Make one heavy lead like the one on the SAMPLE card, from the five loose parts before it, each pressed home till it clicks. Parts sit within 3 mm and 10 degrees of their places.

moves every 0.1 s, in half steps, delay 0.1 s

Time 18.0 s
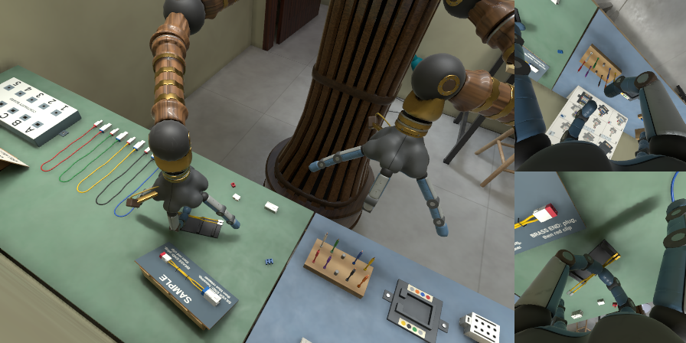C551 R464686357499600500521500598000t500492662i636500665m500508662r363500665e460601461 L571646343483594471555533577026t500523663i646500657m500478663r354500657e685605366

R500412504500512496500t500502498r500500499e495460498 L472506516
R498406510501524491500r498500498e491456504 L469506520502502499500e469498489
R495424515501538487500r499500499e489472511 L467504520
R493454518499550483500e486496519 L469506520503500501500
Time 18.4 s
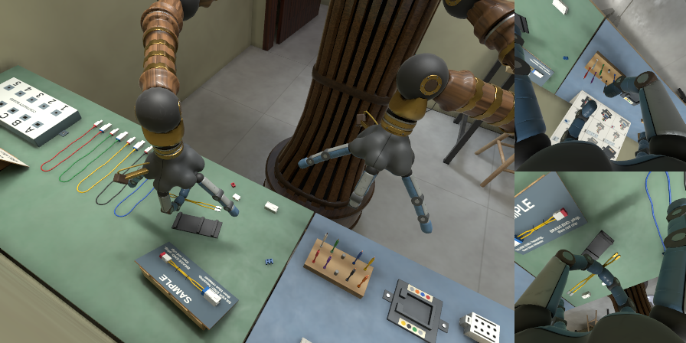C551 R464668358504600499534499594000t500492662i637500665m500508662r362500664e457592463 L565648346483595473555532577026t500523663i646500657m500478663r354500657e679605364

R491478519500556480500e486510523 L467508520
R492488521500558480500e484520529 L467506519
R493492520500558478500e482522529 L467506519502500499500
R492492521500556480500e482520534 L469508520
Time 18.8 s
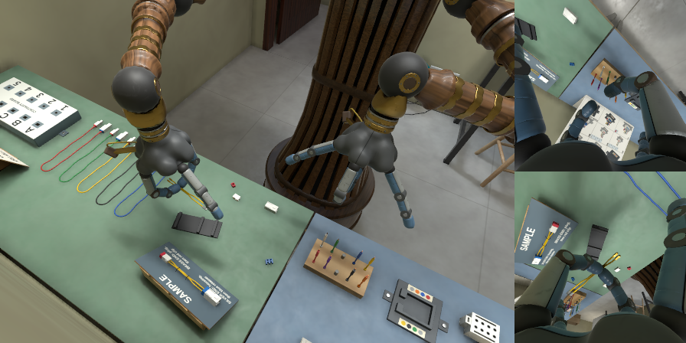C551 R462663362518598493573491568000t500492662i637500665m500508662r362500664e451594472 L557650350483595475555531578026t500523663i646500657m500478663r354500657e670606362

R493488520500556480500e482518534 L469506520503500501500
R493490520502556480500e485522530 L469506520
R493492520505554476500e488524529 L469506520503502501500
R493492520509554475500e490518524 L469508520
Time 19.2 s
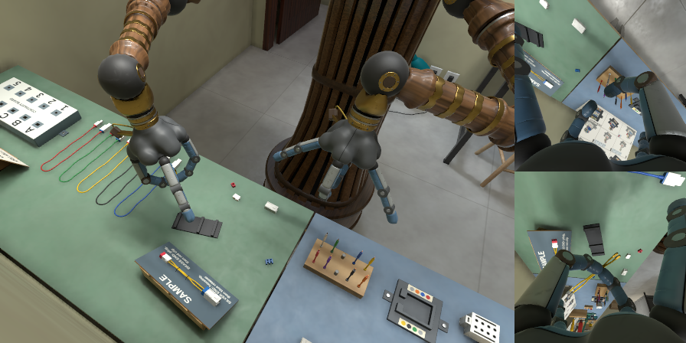C551 R461661366529595485592477531000t500492662i637500665m500508662r362500664e446598481 L550652354482596477555529578026t500523663i646500657m500478663r354500657e663607361

R493490520512554473500 L469508520503500501500
R493490518512552473500 L469508520
R494490518512550473500 L470506517503500501500
R495492519514550472500e494518522 L471506519
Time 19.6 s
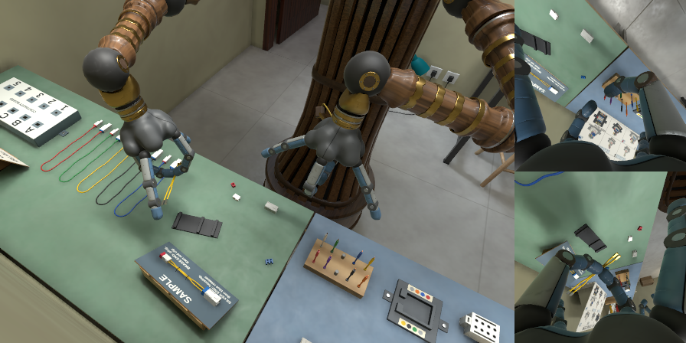C551 R460659369540589480590457490000t500492662i637500665m500508662r362500664e444602488 L542654358482596479555528579026t500523663i646500657m500478663r354500657e656608361

R495492519514550472500e494520527 L471506519502500499500
R493490520513550470500e493522529 L469508520
R493490520517548469500e496520526 L469508520503502501500
R495490519519548468500e496518517 L469506520
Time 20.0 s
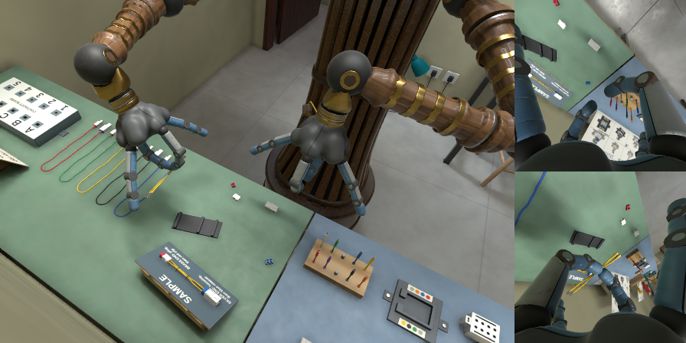C551 R458657373550582473567443453000t500492662i637500665m500508662r362500664e441606495 L535656362483596480555526579026t500523663i646500657m500478663r354500657e649609361

R494490518523546468500 L470506517503500501500
R495492519525542466500 L470506517503500501500
R495492519525540466500t500503498m500498499 L470506517503500501500
R496492517525540466500 L471506519e468502503
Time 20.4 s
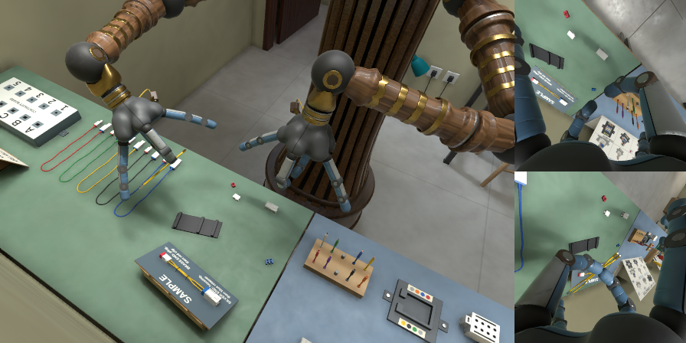C551 R457656376559575469536441427000t500492662i637500665m500508662r362500664e441609499 L529657365482597482555525579026t500523663i646500657m500478663r354500657e643610361

R496490517526540465500 L471508519503500501500e468500503
R495492519526540465500e499514518 L471508519
R495492519526538465500e499512522 L471506519503500501500
R495490519527538462500 L471506519
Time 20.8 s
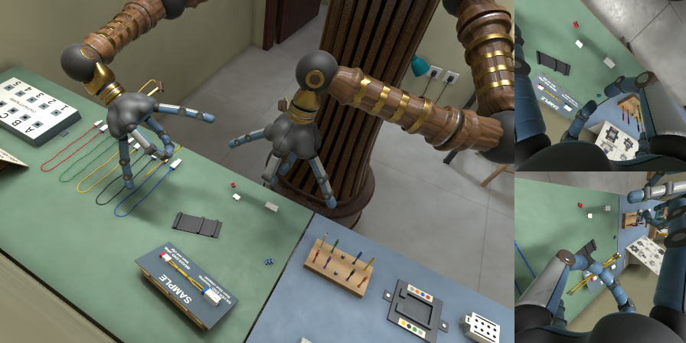C551 R456653380568564463491456410000t500492662i637500665m500508662r362500664e440613507 L521660370482597484555523580026t500523663i646500657m500478663r354500657e634610362

R497490519529536461500 L470506517503502501500
R497492519532532463500 L470508517
R496492517534528462500e502506499 L471508519503500501500
R496490517535526459500e502504499 L473508518
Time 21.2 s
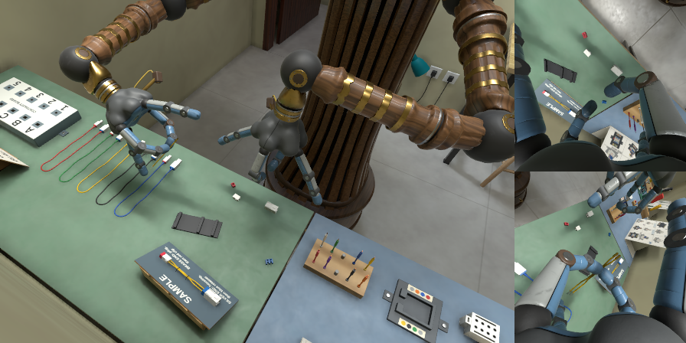C551 R455651384574552459459487410000t500492662i637500665m500508662r362500664e440616511 L514662374482597486556522580026t500523663i646500657m500478663r354500657e627611363

R494490518535526459500e503508501 L473508518
R497492519535526459500e504514505 L470508517503500501500
R497492519535526459500e504516509 L470510517
R497492519535524459500e502514510 L475514517
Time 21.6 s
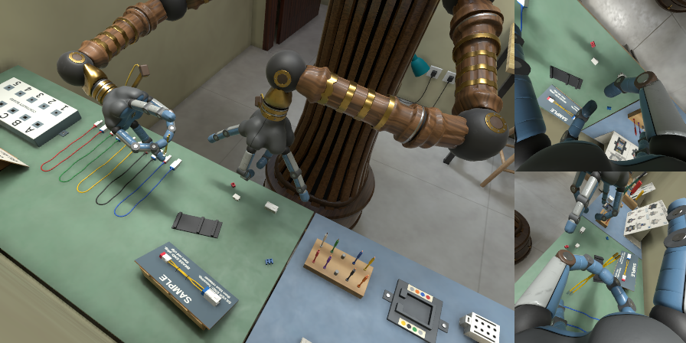C551 R453649387580540455443526422000t500492662i637500665m500508662r362500664e440618515 L507664377482598488556520581026t500523663i646500657m500478663r354500657e620612365

R497492519537522458500e503512507 L477518516501500502500
R497492519538520458500 L476518515503500501500
R499490518538516458500e511528495 L479522511
R496492517538512458500e519542488 L485528511501502502500
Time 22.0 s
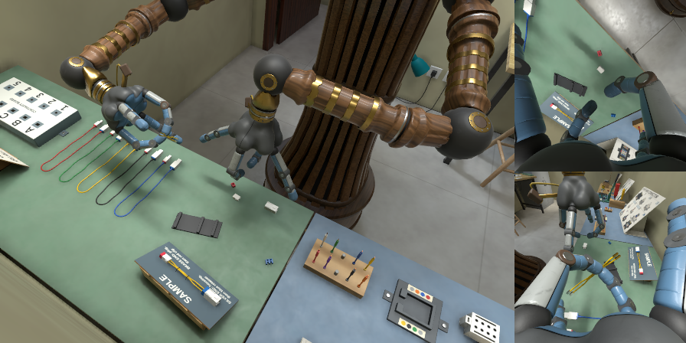C551 R452647391584527452448564444000t500492662i637500665m500508662r362500664e441622518 L501669380482598489556519581026t500523663i646500657m500478663r354500657e615614367

R496492517538510458500e517540484 L491532508
R498492516538508458500e518536486 L496534506501500502500
R498490516540508457500e519536490 L499534503
R499492518540508457500e523542492 L503534501
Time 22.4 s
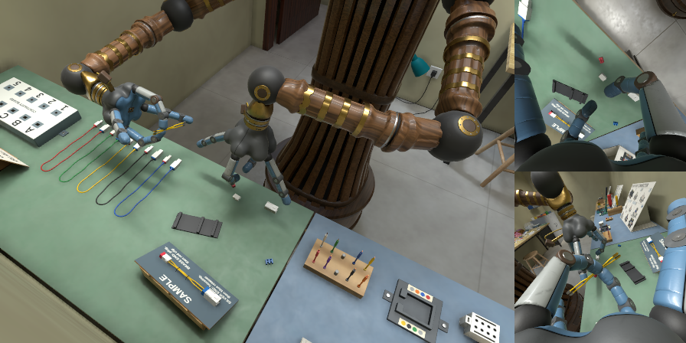C551 R451646394587515452467589468000t500492662i637500665m500508662r362500664e444628518 L500675381482598490556519581026t500523663i646500657m500478663r354500657e614617368

R499492518535508459500 L503532501
R500494515531508465500e516530502 L503528501
R498492512525506472500e517528499 L503522501
R501494508516504480500 L503516501
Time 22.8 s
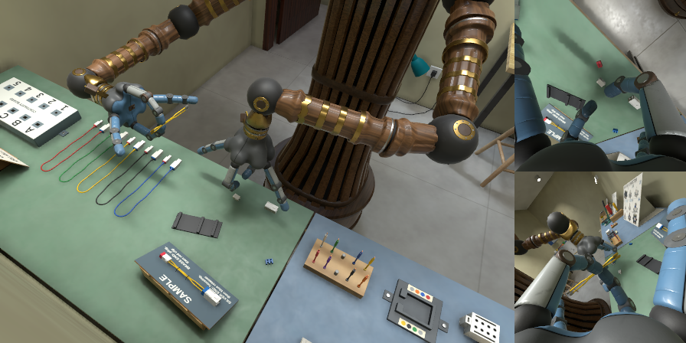C551 R450644398586503449493600494000t500492662i637500665m500508662r362500664e448636520 L499682382482598490556519581026t500523663i646500657m500478663r354500657e615621370

R503496503507502491500
L503500501
R503498501
R503498501500500500500
hold
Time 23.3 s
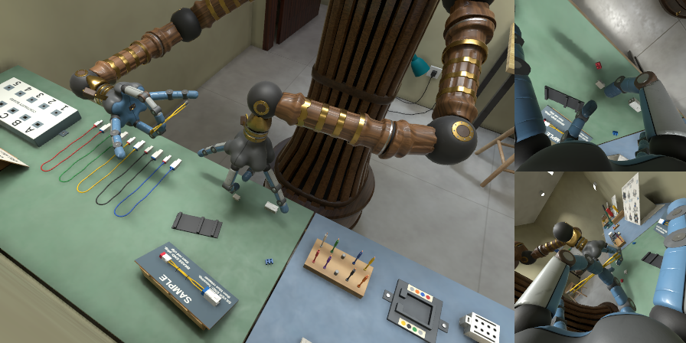C551 R449644398585500448500600500000t500492662i637500665m500508662r362500664e449639521 L499684381482598489556519581026t500523663i646500657m500478663r354500657e615622370

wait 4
R507496501 L504498498
L506498498
R504498500
hold
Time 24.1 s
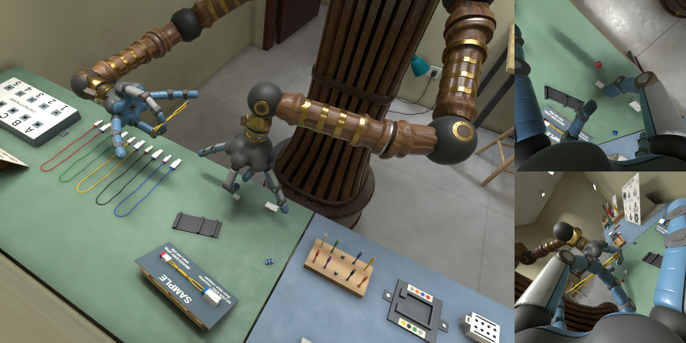C551 R450644398586500448500600500000t500492662i637500665m500508662r362500664e449639521 L500684381482598489556519581026t500523663i646500657m500478663r354500657e615622370

hold
L500504500503500497500
L497510499505502491500
L494518496506502489500
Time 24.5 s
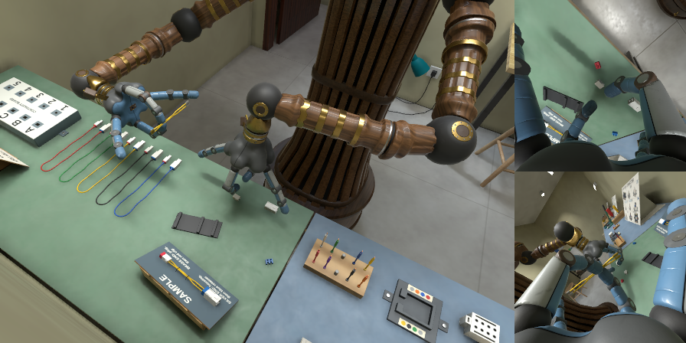C551 R450644398585500448500600500000t500492662i637500665m500508662r362500664e449639521 L500685381484598491556517581026t500523663i646500657m500478663r354500657e615622370

L491524495509502485500e457490512
L491526495510502483500
L491526495508502483500
L494532496506502489500
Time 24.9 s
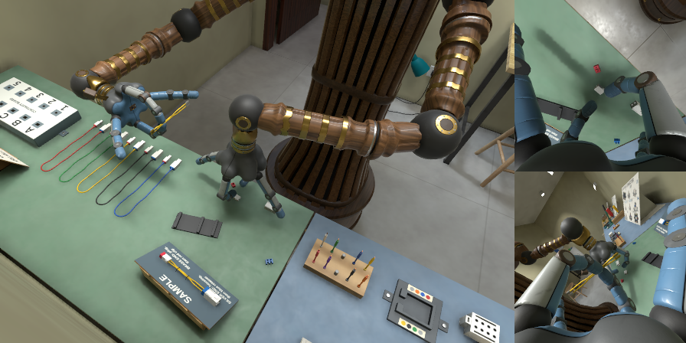C551 R450644398585500448500600500000t500492662i637500665m500508662r362500664e449640521 L498691380495600498559505581026t500523663i646500657m500478663r354500657e607620373

L497538499504500494500
L502534499
L503524501
L503510501498500501500
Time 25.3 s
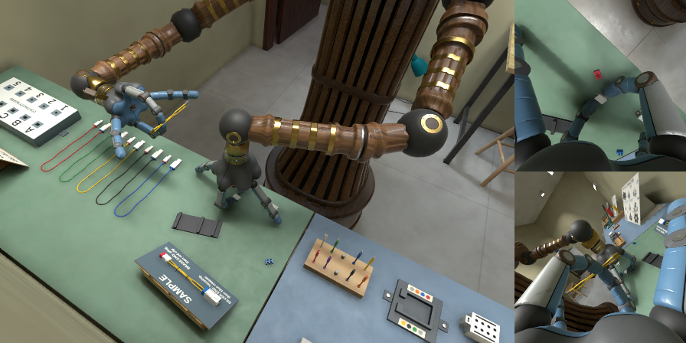C551 R450644398585500448500600500000t500492662i637500665m500508662r362500664e449640521 L497698380500600501559499580026t500523663i646500657m500478663r354500657e602623376

L503502501
hold
Lm500499501
Lt500498501m500502501
Lt500496501m500504501
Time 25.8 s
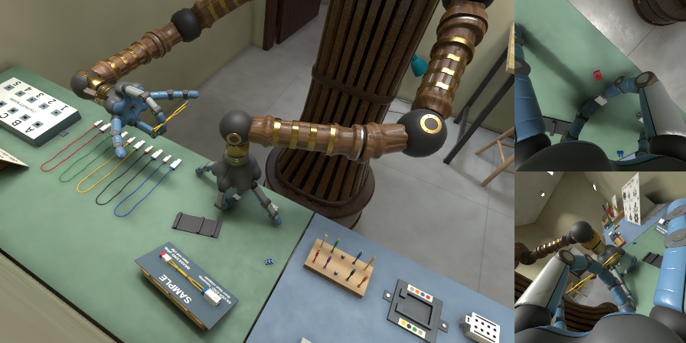C551 R450644398585500448500600500000t500492662i637500665m500508662r362500664e449640521 L497699380500600500559500580025t500523662i646500657m500478662r354500657e602623376

Lt500496501
Lt500496500m500505500
Lt500495500m500505500
Lm500505500
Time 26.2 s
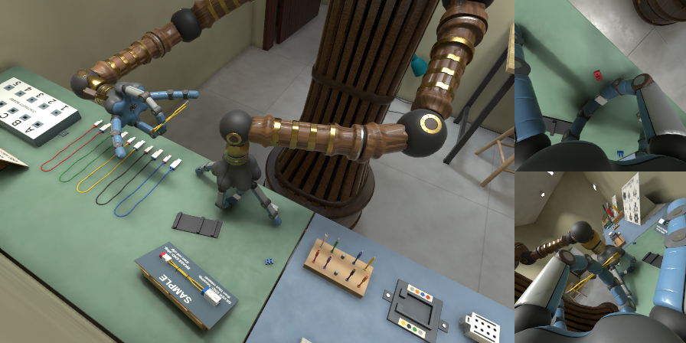C551 R450644398585500448500600500000t500492662i637500665m500508662r362500664e449640521 L497699380500600500559500580013t500516662i646500657m500484662r354500657e602623376

Lt500501500m500500501
Lt500499498i498500502m500503497r502500502
Lt500496497i493500506m500507495r507500506
Lt500494496i492500506m500508494r508500506
Lt500495497i492500506r508500506
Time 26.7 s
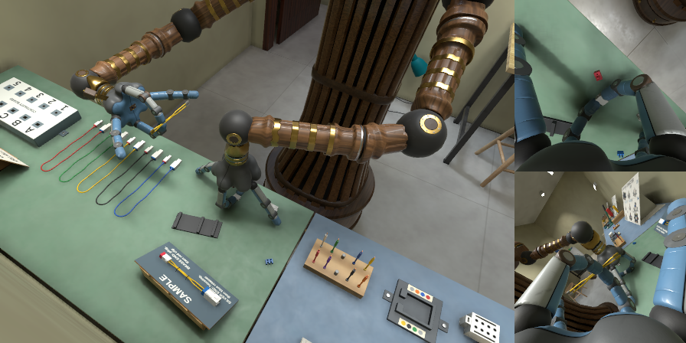C551 R450644398585500448500600500000t500492662i637500665m500508662r362500664e449640521 L497699380500600500559500580011t500516661i644500659m500486661r356500659e602623376

Li492500506r508500506
Li492500506r508500506
hold
Li492500506r508500506
L503500501t500494496m500510494
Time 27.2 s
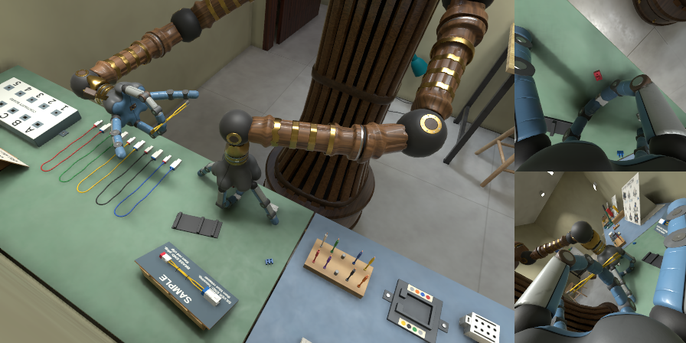C551 R450644398585500448500600500000t500492662i637500665m500508662r362500664e449639521 L497699380500600500559500580009t500515661i638500664m500486661r362500664e602623376

R506498499 L504490500t500489493i492500505m500516488r508500505
R509498496 L504478500t500487491i492500505m500519485r508500505e496484495
R513498495 L506462499i492500505m500520484r508500505
R517496495 L506448498t500487490i492500505r508500505
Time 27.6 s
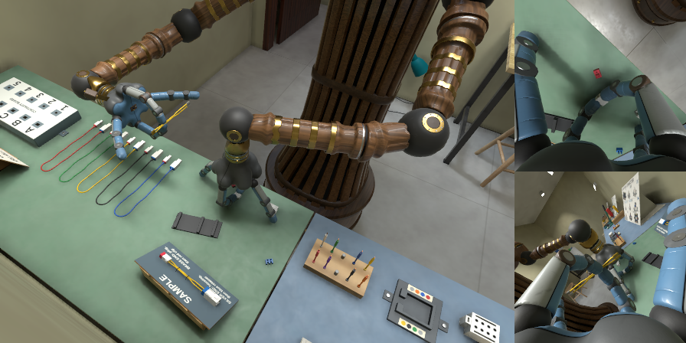C551 R451644397585500448500600500000t500492662i637500665m500508662r362500664e449640521 L497696380500600500559500580008t500514661i630500669m500486661r370500669e602622375

R523496492 L506434499i492500505r508500505
R526496489 L508422499i491500505r509500505
R527498486 L508408494503498501500i492500504r508500504e498458486
R530498483 L509402490508494503500e504456483
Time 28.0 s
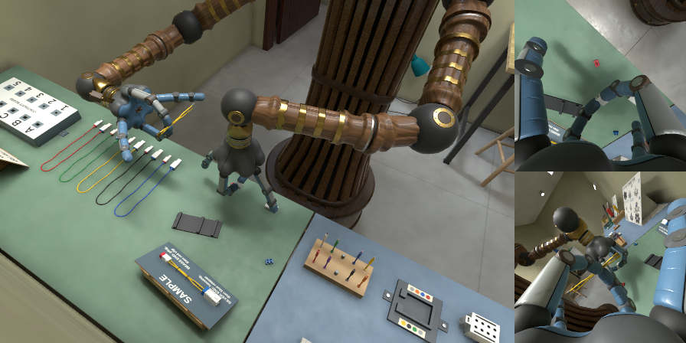C551 R455644395585500448500600500000t500492662i637500665m500508662r362500664e450641521 L498681379499600500559500581008t500514661i620500675m500486661r380500675e603616373

R532498484 L510412483517484508500e517474484
R532498484 L511432476523474514500
R532498484 L511456474527470517500
R532498482 L511476474529470516500
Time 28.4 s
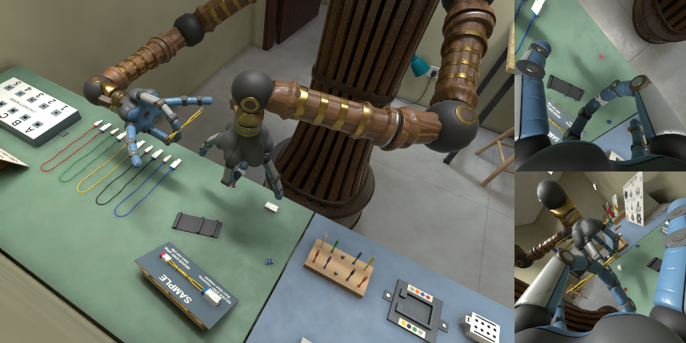C551 R462644391586500448500600500000t500492662i637500665m500508662r362500664e452644519 L500663375488598514545492589008t500514661i617500677m500486661r383500677e611612368

R530498483t500504497m500498500 L509486475529468518500
R531498485e502498488 L507486475528468519500
R531498485 L509486475528470519500
R531498485 L510486476528470519500
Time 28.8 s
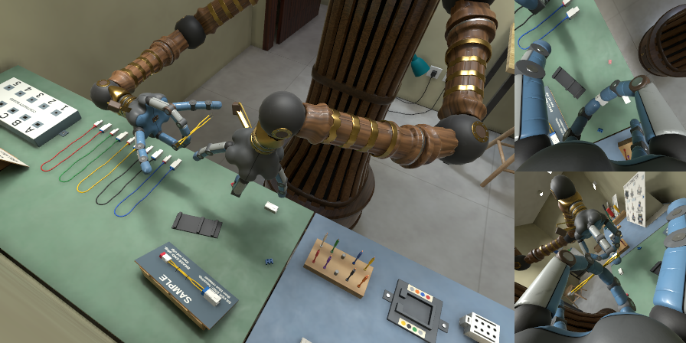C551 R468644387586500448500600500000t500494661i637500665m500509663r362500664e453644518 L500659369471591530525477594008t500514661i617500677m500486661r383500677e620621368

R532498484m500497498 L510486476528468519500
R532498484 L510486476529468518500e541542509
R532498484 L509486475529470518500
R532498484m500496498 L509486475531472517500
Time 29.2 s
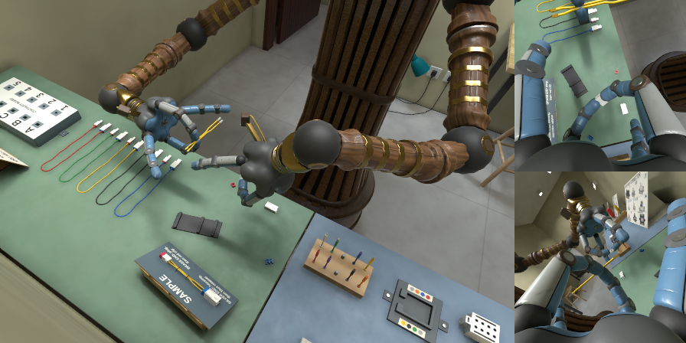C551 R475644383586500448500600500000t500494661i637500665m500508663r362500664e454646517 L501656364451578539507459591008t500514661i617500677m500486661r383500677e630631370

R531498485 L509486475535476516500
R531498485 L509488475538478512500
R532498484 L507488475540482511500
R532498482e501496482 L505486476541484509500
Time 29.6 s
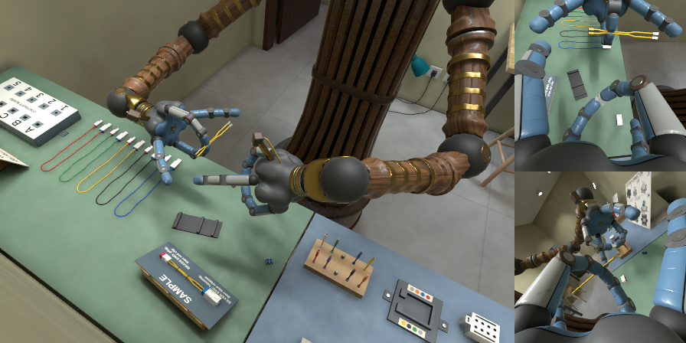C551 R480644380586500448500600500000t500494661i637500665m500508663r362500664e455647515 L502653359438563548498438579008t500514661i617500677m500486661r383500677e633637373

R530498483 L505486476543486508500
R531498485 L506488478543488508500
R532498484 L508488477543488508500
R532498484 L508486477543486508500
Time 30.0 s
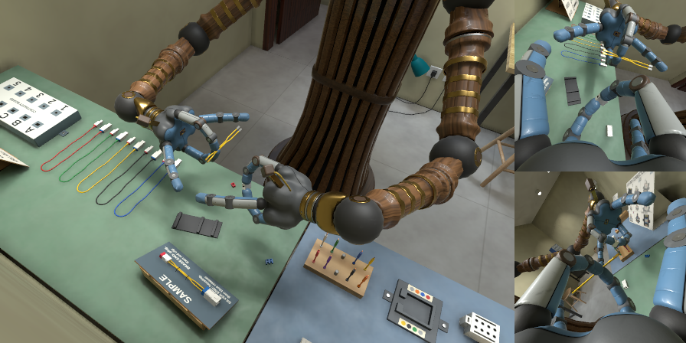C551 R487644376586500448500600500000t500494661i637500665m500508663r362500664e456647513 L502650354430542558495416555008t500514661i617500677m500486661r383500677e632642376

R531498485t500502499m500496497 L508488477543486508500
R531498485 L506488478543486508500e492516512
R531498485 L503488481543488508500e492514512
R531498485 L499486483541488509500
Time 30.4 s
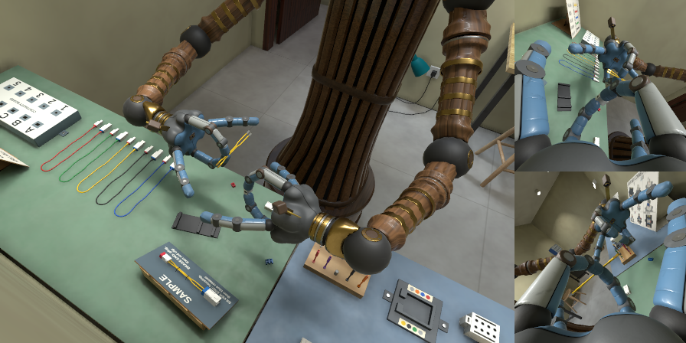C551 R494644371586500448500600500000t500494661i637500665m500508663r362500664e458649510 L503646348421515560496402520008t500514661i617500677m500486661r383500677e631647380

R529498486 L484490498534488509500
R525498487 L469492513527490506500
R520498491m500495496 L463494525514496503500
R514498496 L467494525505498502500
